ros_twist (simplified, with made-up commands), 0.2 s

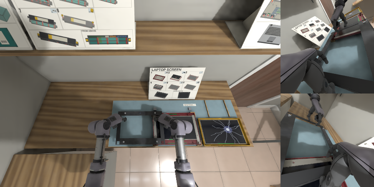R 380 -150 64, 1 10 -100, 63 77 8, 38, tips 15 10 116, 24 83 117, 5 43 74, -11 40 66, -27 37 60. L 379 155 65, 0 -10 -100, -64 76 -7, 39, tips 15 -9 116, 24 -83 117, 5 -43 74, -11 -40 66, -27 -38 59. Base. Head 0 64. Camera 222 1 917, 43 0 -90, 0 -100 0

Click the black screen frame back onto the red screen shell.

right_twist: {linear: {x: 0.000, y: 0.000, z: 0.000}, angular: {x: 0.00, y: 0.00, z: 0.00}}
right_gripper: {position: 0.024}
right_thumb: {thumb_x: 0.000, thumb_y: 0.000, thumb_z: 0.000}
right_index: {index_x: 0.000, index_y: 0.000, index_z: 0.000}
right_middle: {middle_x: 0.000, middle_y: 0.000, middle_z: 0.000}
right_ring: {ring_x: 0.000, ring_y: 0.000, ring_z: 0.000}
right_little: {little_x: 0.000, little_y: 0.000, little_z: 0.000}
left_twist: {linear: {x: 0.000, y: 0.000, z: 0.000}, angular: {x: 0.00, y: 0.00, z: 0.00}}
left_gripper: {position: 0.024}
left_thumb: {thumb_x: 0.000, thumb_y: 0.000, thumb_z: 0.000}
left_index: {index_x: 0.000, index_y: 0.000, index_z: 0.000}
left_middle: {middle_x: 0.000, middle_y: 0.000, middle_z: 0.000}
left_ring: {ring_x: 0.000, ring_y: 0.000, ring_z: 0.000}
left_little: {little_x: 0.000, little_y: 0.000, little_z: 0.000}
cmd_vel: {linear: {x: 0.000, y: -0.292}, angular: {z: 0.01}}
head: {pan: 0.00, tilt: 0.00}
